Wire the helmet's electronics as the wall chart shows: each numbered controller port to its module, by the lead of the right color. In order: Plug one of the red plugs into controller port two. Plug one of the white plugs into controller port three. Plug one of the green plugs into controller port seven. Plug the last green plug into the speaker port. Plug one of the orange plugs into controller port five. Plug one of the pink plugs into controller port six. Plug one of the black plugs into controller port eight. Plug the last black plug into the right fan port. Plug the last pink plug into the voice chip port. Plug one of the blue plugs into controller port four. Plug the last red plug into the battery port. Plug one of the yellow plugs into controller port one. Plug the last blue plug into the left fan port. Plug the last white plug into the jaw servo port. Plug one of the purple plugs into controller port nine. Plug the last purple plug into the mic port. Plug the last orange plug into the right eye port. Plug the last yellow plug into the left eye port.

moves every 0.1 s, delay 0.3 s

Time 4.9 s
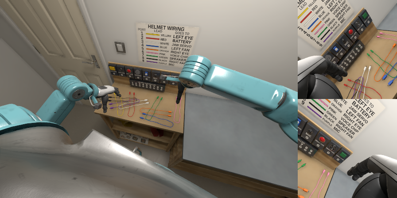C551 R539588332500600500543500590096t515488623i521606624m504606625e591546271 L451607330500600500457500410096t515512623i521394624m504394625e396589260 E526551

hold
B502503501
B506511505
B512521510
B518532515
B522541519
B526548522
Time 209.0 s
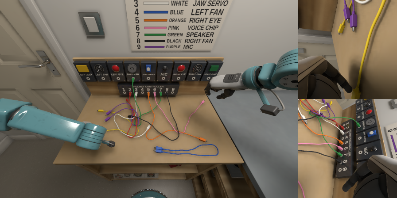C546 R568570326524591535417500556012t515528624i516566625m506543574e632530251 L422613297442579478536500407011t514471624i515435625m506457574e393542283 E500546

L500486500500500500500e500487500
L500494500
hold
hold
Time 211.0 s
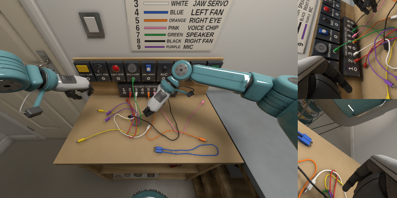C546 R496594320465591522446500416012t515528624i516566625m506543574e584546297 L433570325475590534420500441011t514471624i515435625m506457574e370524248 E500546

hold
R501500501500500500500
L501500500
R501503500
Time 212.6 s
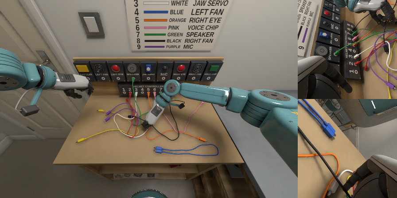C546 R498613318465591522448500415012t515528624i516566625m506543574e584555295 L433570325475590535419500441011t514471624i515435625m506457574e370524248 E500546

Rt500505500i500495500
Rt500505500i500495500
Rt500505500i500495500
Rt500504500i501495500
Rt500504500i501494500
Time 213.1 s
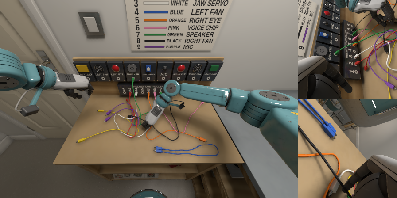C546 R497613318465591522448500415005t515533624i516561626m506543574e584555295 L433570325475590535419500441011t514471624i515435625m506457574e370524248 E500546

Rt500505500i501494500
Ri500494500
Rt499505500i500495500
Rt499505500
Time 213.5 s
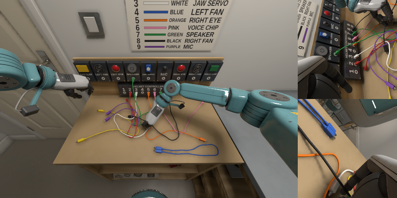C546 R497613318465591522448500415000t516537625i517555626m506543574e584555295 L433570325475590535419500441011t514471624i515435625m506457574e370524248 E500546

Rt500508498i501491497m500500499
Rt502517493i503482493m500500497
Rt503528487i505473486
Rt504531486i506471484m500500497
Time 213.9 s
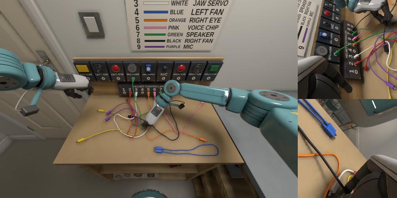C546 R497613318465591522448500415000t515540625i517550625m506543574e584555295 L433570325475590535419500441011t514471624i515435625m506457574e370524248 E500546

Ri503477488m499494498
Rt506530486
Ri504477488
Rm500497502
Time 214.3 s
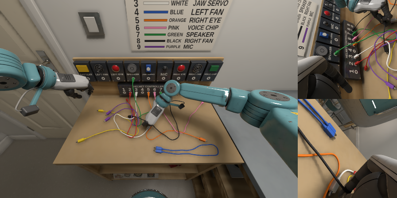C546 R497613318465591522448500415000t512543624i518549625m506540570e584555295 L433570325475590535419500441011t514471624i515435625m506457574e370524248 E500546

hold
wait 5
R502496499
R504491498
R507483498
